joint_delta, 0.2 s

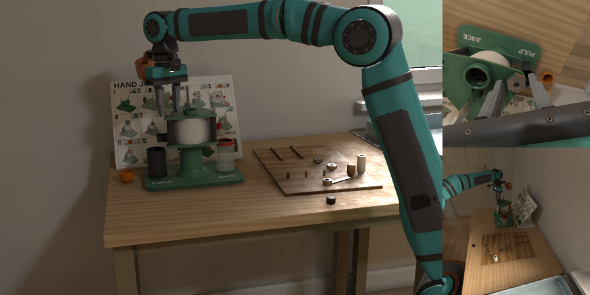R joints -41 17 76 0 87 18, 640 504 226, 0 -1 -100, -39 92 0, 40. Camera -672 712 505, 92 -25 -29, -27 -96 -3

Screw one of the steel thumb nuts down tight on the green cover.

R501497503503495119500
